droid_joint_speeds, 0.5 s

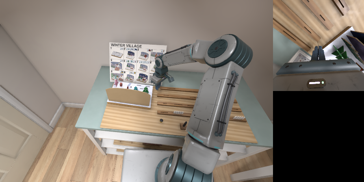R joints 25 48 41 99 -40 49 -11, 588 36 886, 0 0 -100, -72 70 1, 2. Torso joints 535. Base. Camera 0 154 1542, 64 3 -77, 5 -100 0

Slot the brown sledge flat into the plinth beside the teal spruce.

[-0.25, 0.26, 0.23, -0.29, -0.25, 0.23, -0.79, 1.00, 0.000, 0.000, 0.000, 0.000]
